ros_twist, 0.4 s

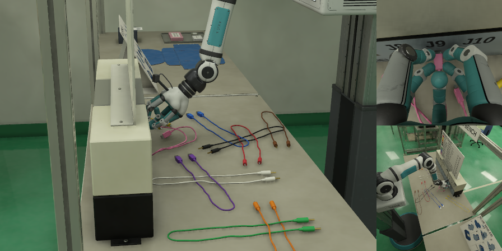R 709 196 67, 73 4 -68, -57 -50 -65, 23, tips 0 -24 146, 23 -7 146, 9 9 145, 13 -17 93, -13 -5 145. Base. Camera 821 1954 716, -12 -93 -35, -99 13 0

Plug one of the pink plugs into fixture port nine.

twist: {linear: {x: 0.001, y: 0.002, z: 0.001}, angular: {x: -0.31, y: 0.01, z: 0.01}}
gripper: {position: 0.008}
thumb: {thumb_x: 0.000, thumb_y: 0.000, thumb_z: 0.000}
index: {index_x: 0.000, index_y: 0.000, index_z: 0.000}
middle: {middle_x: 0.000, middle_y: 0.000, middle_z: 0.000}
ring: {ring_x: 0.000, ring_y: 0.000, ring_z: 0.000}
little: {little_x: 0.000, little_y: 0.000, little_z: 0.000}
cmd_vel: {linear: {x: 0.000, y: 0.000}, angular: {z: 0.000}}
